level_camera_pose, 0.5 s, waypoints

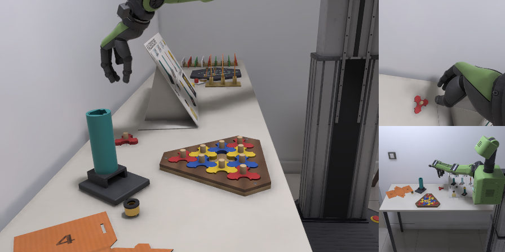R -182 166 823, 2 100 2, -84 1 54, 23, tips 15 28 125, 24 66 126, 6 66 126, -10 40 66. Base. Camera 344, -1 35 94, 100 4 0
R455541456502600502416501554023t500500500i500500500m500500500r500500500 B500500500

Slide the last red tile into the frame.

R455566456502600502416501554022
